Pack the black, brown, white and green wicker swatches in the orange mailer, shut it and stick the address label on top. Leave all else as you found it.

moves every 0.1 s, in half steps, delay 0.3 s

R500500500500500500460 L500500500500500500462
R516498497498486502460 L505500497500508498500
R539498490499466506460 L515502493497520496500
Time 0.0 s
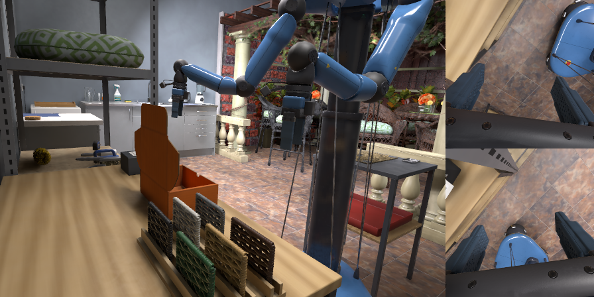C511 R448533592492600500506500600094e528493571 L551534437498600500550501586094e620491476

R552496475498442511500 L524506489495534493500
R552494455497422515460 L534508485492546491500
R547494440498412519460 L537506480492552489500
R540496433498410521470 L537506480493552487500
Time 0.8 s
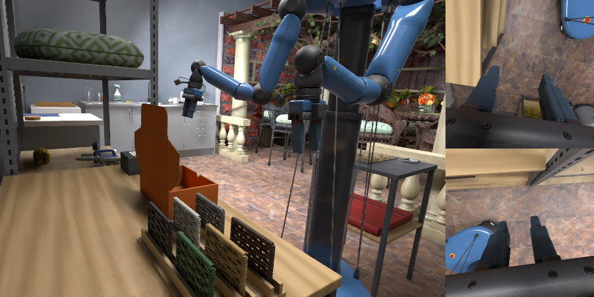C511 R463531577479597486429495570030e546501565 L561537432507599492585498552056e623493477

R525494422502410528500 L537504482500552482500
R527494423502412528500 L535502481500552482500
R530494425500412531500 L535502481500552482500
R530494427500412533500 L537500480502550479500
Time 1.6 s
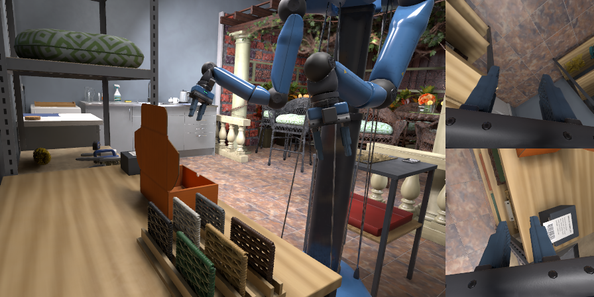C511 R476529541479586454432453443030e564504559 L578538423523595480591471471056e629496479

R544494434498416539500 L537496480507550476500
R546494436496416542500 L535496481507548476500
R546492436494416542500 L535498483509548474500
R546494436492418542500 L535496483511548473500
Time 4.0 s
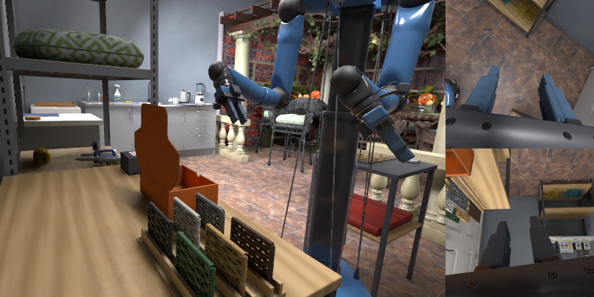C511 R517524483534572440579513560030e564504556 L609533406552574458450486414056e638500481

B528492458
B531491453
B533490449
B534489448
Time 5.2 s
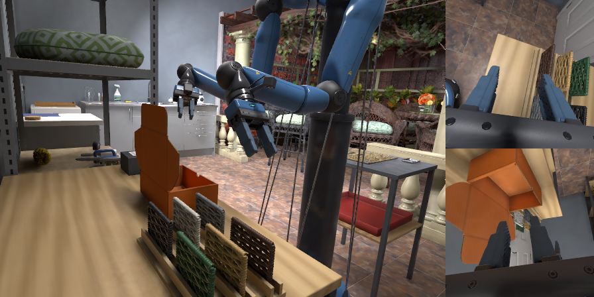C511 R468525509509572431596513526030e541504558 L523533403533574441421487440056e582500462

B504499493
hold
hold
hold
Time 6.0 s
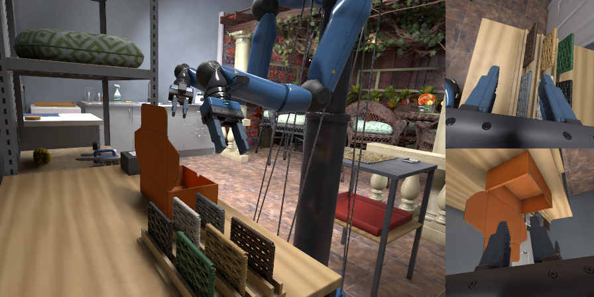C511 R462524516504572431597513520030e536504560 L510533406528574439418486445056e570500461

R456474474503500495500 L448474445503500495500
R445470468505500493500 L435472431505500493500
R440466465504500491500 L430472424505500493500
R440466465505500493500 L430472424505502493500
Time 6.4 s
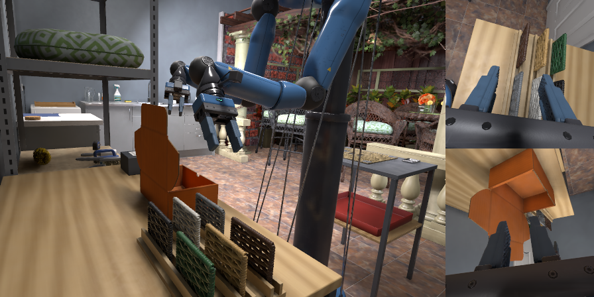C511 R456521512506573432598510520030e528503559 L503530399530574440418488445056e561496456

R440466467505500493500 L432474424504502491500
R445466468505500493500 L436476427504500491500
R458472476503500495500 L452482444503500495500
R474482483501500496500 L468488464504502497500
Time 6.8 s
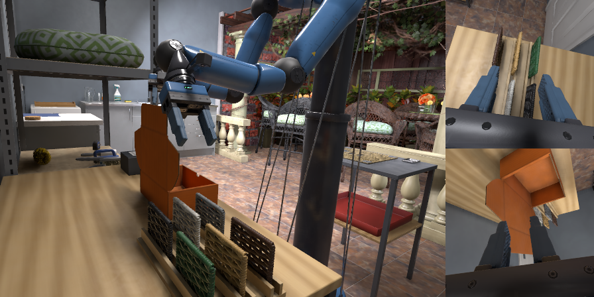C511 R444515505510575434598504520030e514500556 L489525384534574442417495445056e546487448

R489492494 L484494483
R498496500
hold
hold
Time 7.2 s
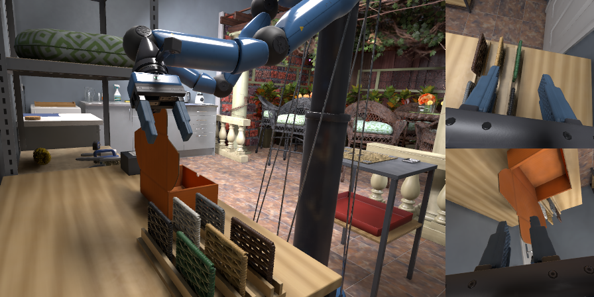C511 R436510500514575436598499520030e502494553 L480521373537574444417501445056e531470438

hold
hold
R500502500 L500504498
R500512500e500512500 L500512500e500512500
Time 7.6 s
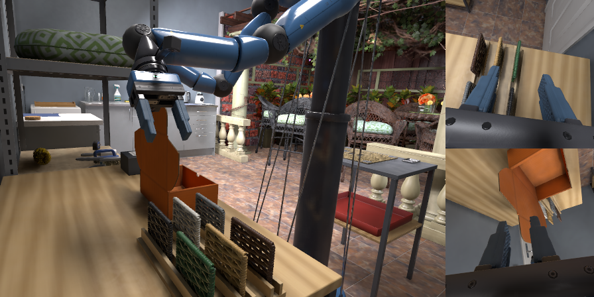C511 R436509501514575436598500520030e501494552 L480521373537574444416500445056e531469438

R500526500e500528500 L502524500e500528500
R502538500e500538500 L502538502e500538500
R500546500e504542499 L500548500e498536500
R500548500e502542502 L498548500e498536500
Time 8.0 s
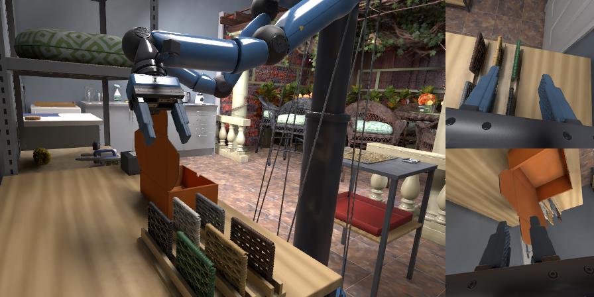C511 R436512500514575436598500520030e501495552 L480523373537574444416500445056e530470438

R500542500e500540500 L500540500e498538500
R500536500e500538500 L500536500e500538500
R500536502e500540500 L502538500e500538500
R500538502e500540500 L502538500e500540500
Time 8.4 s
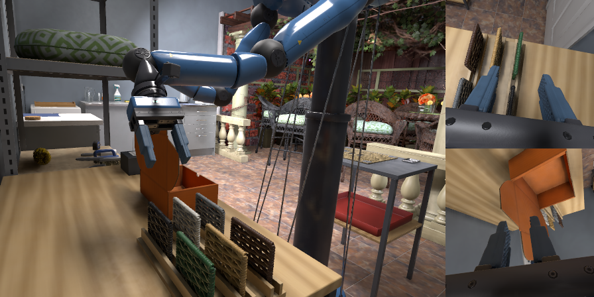C511 R436523500514575436598499520030e502506552 L479535373537574444417500445056e530480438

R500538500e500540500 L500538500e500540500
R500538500e500540500 L500538500e500540500
R500538500e500540500 L500538500e500540500
R500538500e500540500 L500540500e500540500
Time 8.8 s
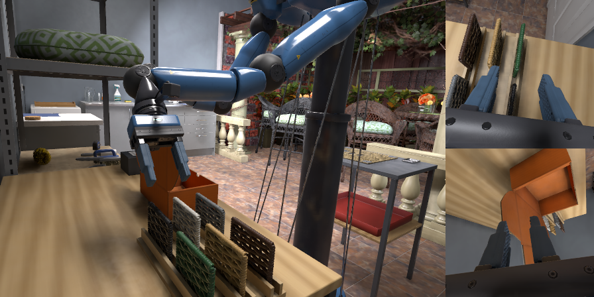C511 R436531501514575436598500520030e502512553 L480542373537574444417500445056e530487438

R502538500e500540500 L500538500e500540500
R502534500e500540500 L500534502e500540500
R500526500e496538499 L500526502e502542502
R500512500e496522499 L502512500e500526500
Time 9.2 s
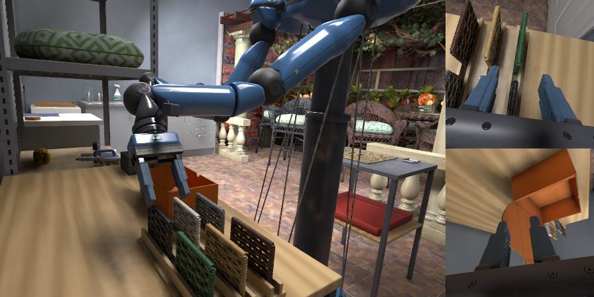C511 R436539500514575436598500520030e502521553 L480551373537574444416500445056e530496438

hold
hold
hold
hold
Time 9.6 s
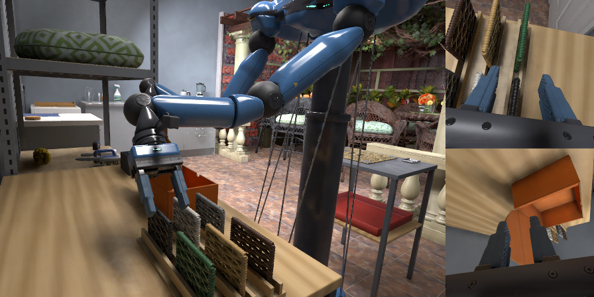C511 R436544500514575436598500520030e501528552 L479556373537574444416500445056e531504438

L502524500500500500488
L505546497
L507552495500498500500
L505548495
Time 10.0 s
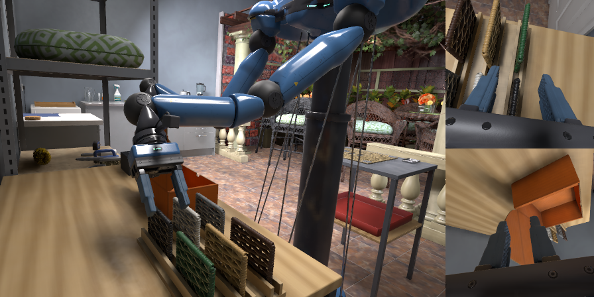C511 R436544500514575436598500520030e501528552 L480556373537574444416500445056e531503438

L502530500
hold
hold
L500498500
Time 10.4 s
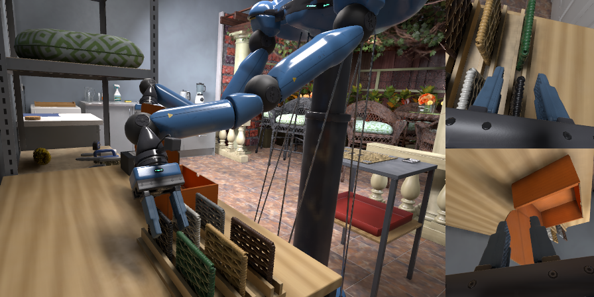C511 R436544500514575436598500520030e501528552 L481567372538574445417501444044e528499436

hold
hold
hold
hold
hold
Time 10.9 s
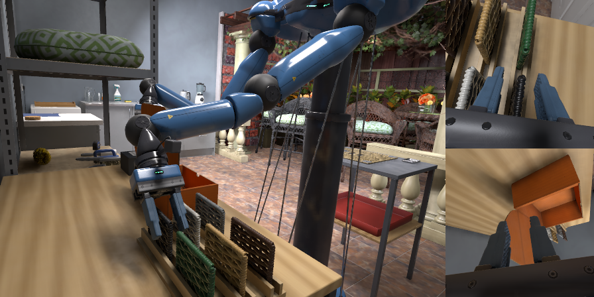C511 R436544500514575436598500520030e501528552 L481567372538574445417500444044e528499436

L502500502
hold
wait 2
L500498500498500500463
hold
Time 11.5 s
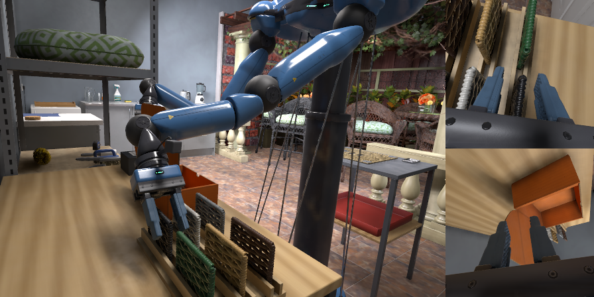C511 R436544500514575436598500520030e501528552 L481567372538574445417500444044e529500436

hold
L502500500
hold
hold
hold
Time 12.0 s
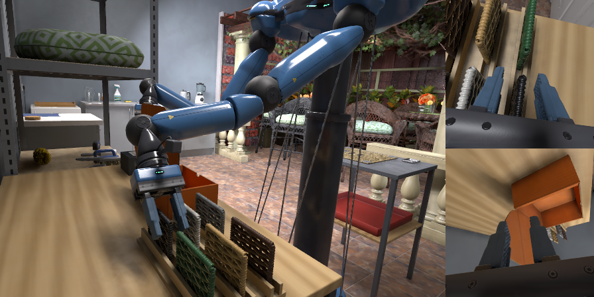C511 R436544500514575436598500520030e501528552 L481567372537574444417500444042e529500436

hold
L500484500
L500456500
L502432500498500502500
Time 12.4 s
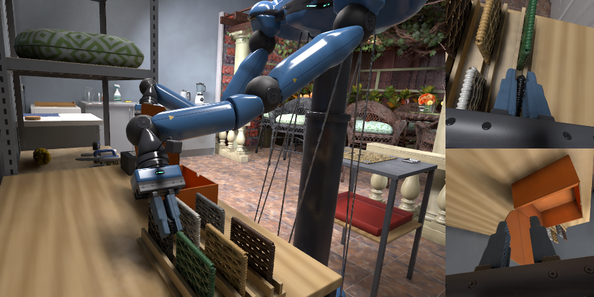C511 R436544500514575436598500520030e501528552 L481567372537574444417500444014e529501436

L505414497497500507500
L516410501494500509500
L531416510489500515500
L546438527487500517500
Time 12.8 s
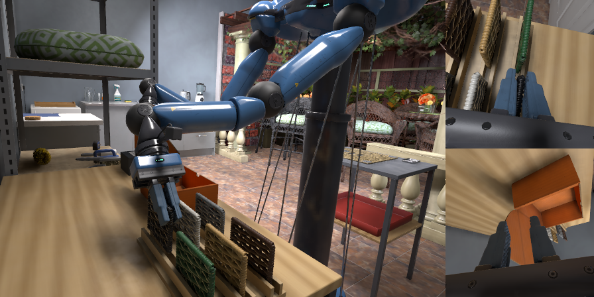C511 R436544500514575436598500520030e501528552 L481559372536574444417499444014e532505438

L564466546487498519500
L577488558485498519500
L582496563485498519500
L575498567485498519500
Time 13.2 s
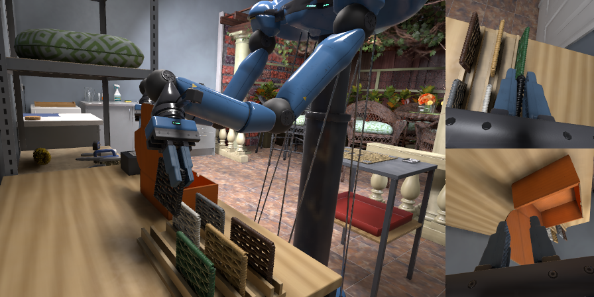C511 R436544500514575436598500520030e501528552 L487541374528574439417486445014e542516442

L560500574485500519500
L531502582485500519500
L489508588487498517500
L457512590491498514500
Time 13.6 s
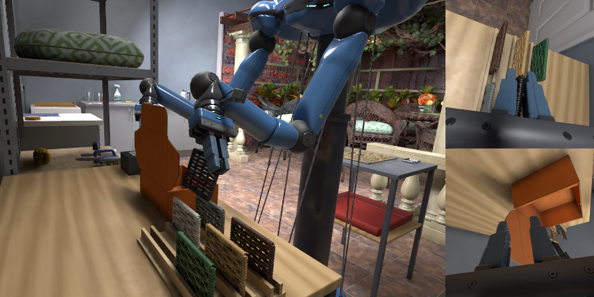C511 R436544500514575436598500520030e501528552 L506539390516570430422465448014e567533457

L442514587492500512500
L437514584494500511500
L437512584494500511500
L439510584492500512500
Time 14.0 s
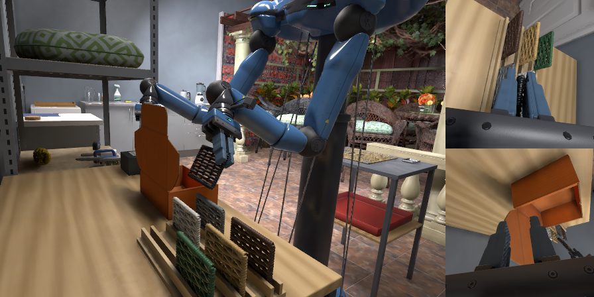C511 R436544500514575436598500520030e501528552 L504541407508565425427453451014e571535463

L439512584492500512500
L442510577494502511500
L452508565496502511500
L466506546497500507500
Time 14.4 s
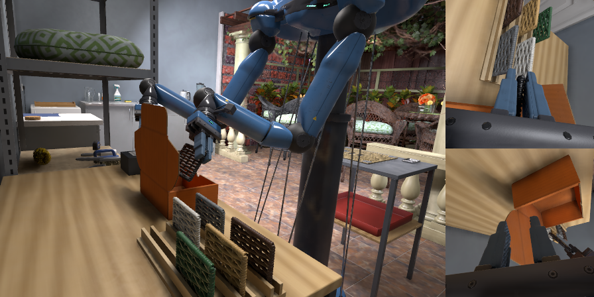C511 R436544500514575436598500520030e501528552 L488544428503560420432443454014e562532470

L484502522
hold
hold
L502500498
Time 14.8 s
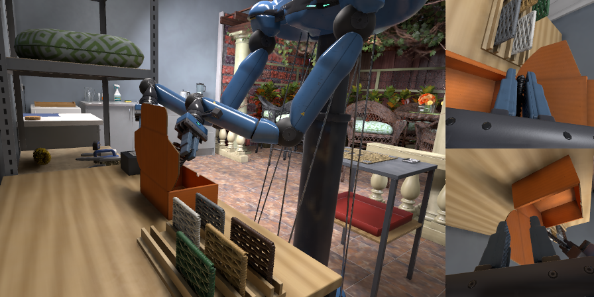C511 R436544501514575436598500520030e501528552 L479545440499557418435437457014e556529474

hold
hold
L500500498
hold
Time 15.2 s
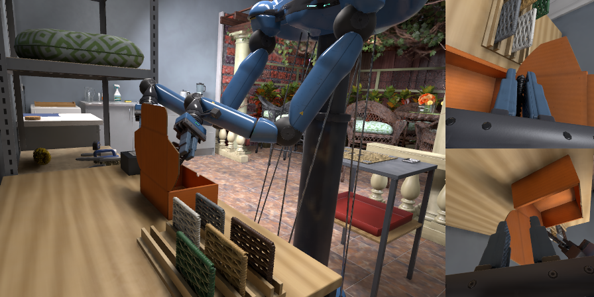C511 R436544500514575436598500520030e501528552 L479546440499558418435437456014e556529474

L502500500500500502500
hold
L500498500
L498512500
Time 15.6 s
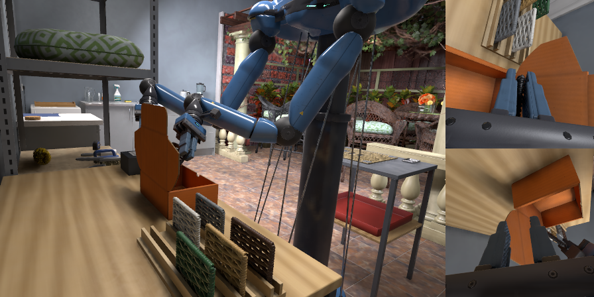C511 R436544500514575436598500520030e501528552 L479546440499558418435437456014e556529474

L495542503
L493568505
L491582508
L491580508
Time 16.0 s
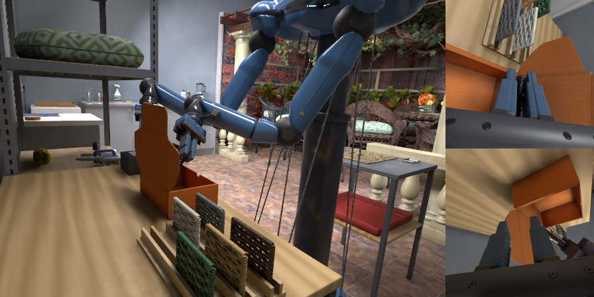C511 R436544500514575436598500520030e501528552 L479548440499558418436437456014e557529474

L491564504
L488548500
L487534495
L489522494
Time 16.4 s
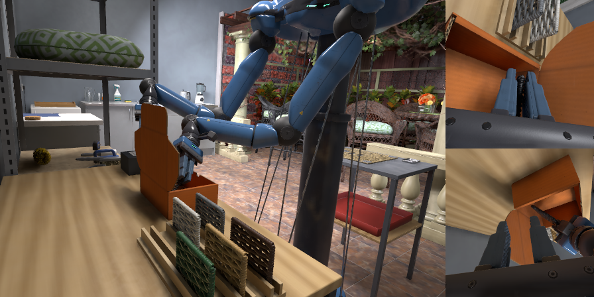C511 R436544500514575436598500520030e501528552 L476567441499557418436437457014e555529475

hold
L500500498
hold
hold
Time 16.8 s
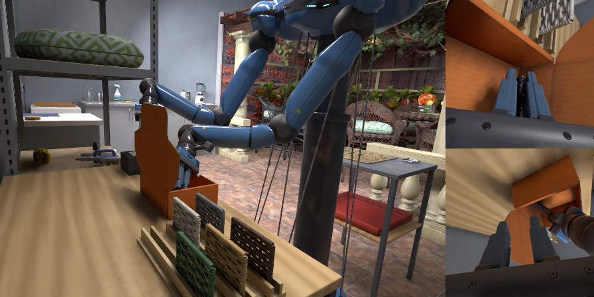C511 R436544500514575436598500520030e501528552 L474572440499558418436437456014e553527475

hold
hold
L498498502
hold
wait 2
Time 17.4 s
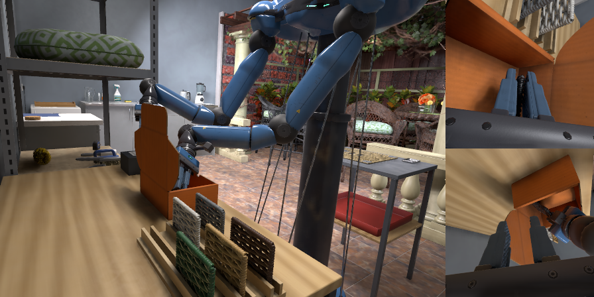C511 R436544500514575436598500520030e501528552 L474572440499558418436437456014e553527474

L502500500500500500540
L502500500500500500540
L500498500500500500540
L500498500500500500540
L500498500500500500540
L500500500500500500538
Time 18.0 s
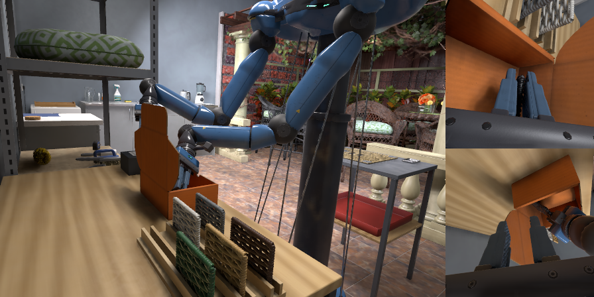C511 R436544500514575436598500520030e501528552 L474572440499558418436437456014e553527475

hold
hold
hold
hold
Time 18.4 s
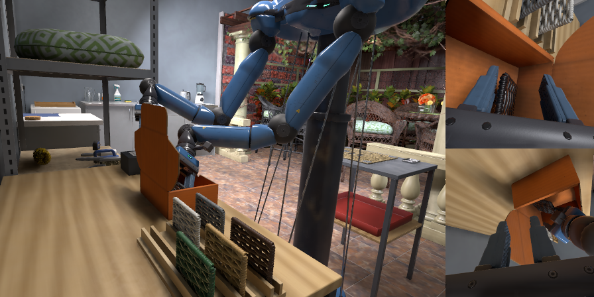C511 R436544500514575436598500520030e501528552 L474572440499558418436437456066e553527475

L505500503503500495500
L509502506509500486500
L514506509516500476500
L516506511519500472500
L518486511516500476500
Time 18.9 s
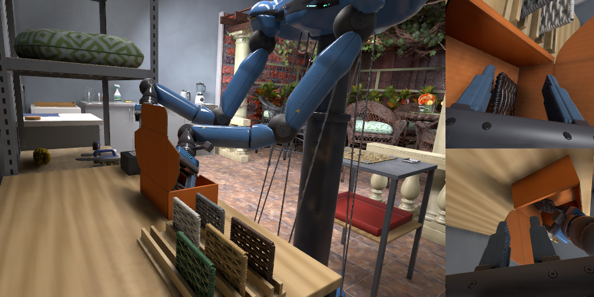C511 R436544500514575436598500520030e501528552 L474572441499558419435438456068e553527475

L520442506508500488500
L529416490
L538416466
L547436440500500498500
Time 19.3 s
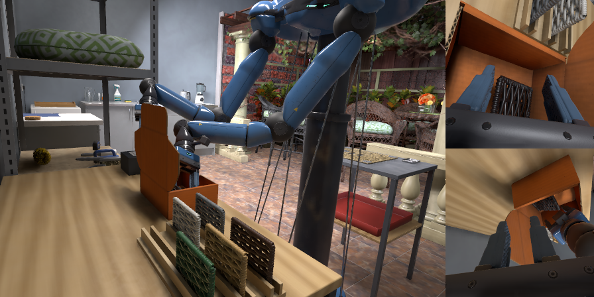C511 R436544500514575436598500520030e501528552 L478570443511567427425458449068e551526474

L553466418503500495500
L555486407505498493500
L555492405502498491500
L555492405502500491500
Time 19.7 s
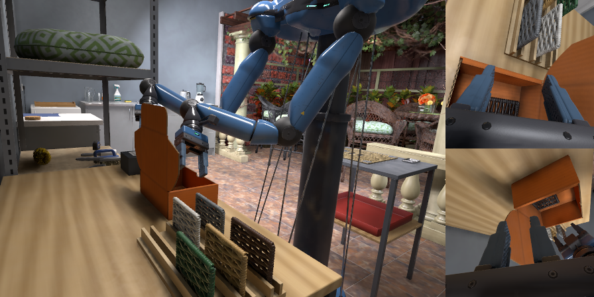C511 R436544501514575436598500520030e501528552 L485555436511568428424459449068e557529471

L556492405504500491500
L555494405506500491500
L552496404506500489500
L550500404507500486500
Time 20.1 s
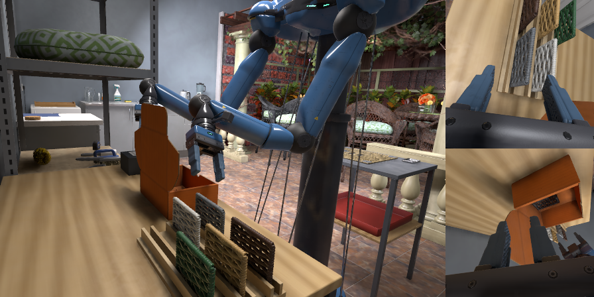C511 R436544500514575436598500520030e501528552 L499552413516570431422466447068e566533462

L546506403509500484500
L544510404511500482500
L542512402512500479500
L539512409512500479500
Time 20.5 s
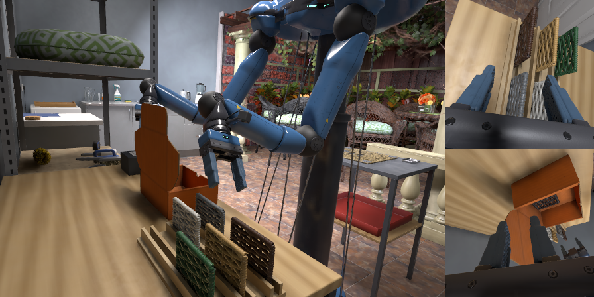C511 R436544500514575436598500520030e501528552 L509552394522572434420475446068e568534457

L531510420511500482500
L522506445508500488500
L511502475
L503500495
